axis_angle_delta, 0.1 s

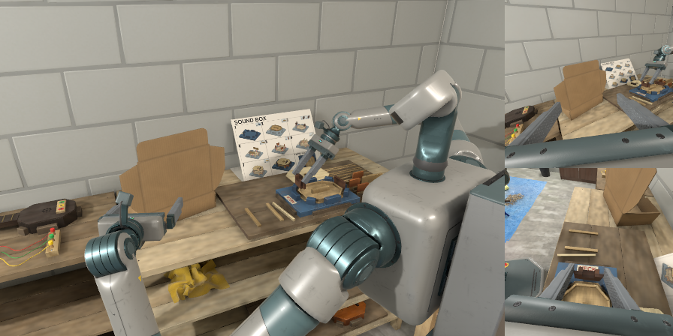R 611 -193 137, 18 62 -77, 96 -29 -1, 68. L 511 434 288, 77 -61 -17, -62 -79 3, 128. Base. Camera -262 704 737, 72 -55 -41, -61 -79 -2

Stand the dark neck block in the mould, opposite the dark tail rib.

right position: 0.0 -0.3 -1.5; rotation: 0.13 -0.13 0.98 2.2; gripper: 5.8
left position: 0.0 0.0 0.0
base: 0.0 0.0 0.0
